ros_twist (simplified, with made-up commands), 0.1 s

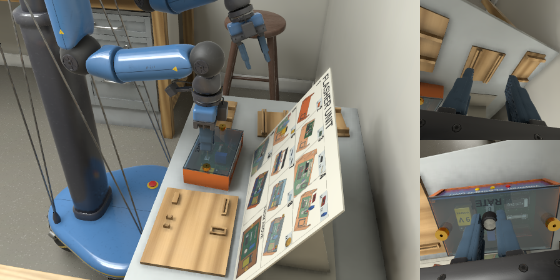R 398 -269 72, 0 0 -100, 0 100 0, 21. L 489 18 154, 39 -19 -90, 89 32 32, 46. Base. Camera 542 -1037 695, -14 77 -62, 98 18 0

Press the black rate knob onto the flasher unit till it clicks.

right_twist: {linear: {x: 0.001, y: 0.000, z: -0.030}, angular: {x: 0.00, y: 0.00, z: 0.00}}
right_gripper: {position: 0.000}
left_twist: {linear: {x: 0.000, y: 0.000, z: 0.000}, angular: {x: 0.00, y: 0.00, z: 0.00}}
left_gripper: {position: 0.046}
cmd_vel: {linear: {x: 0.000, y: 0.000}, angular: {z: 0.00}}
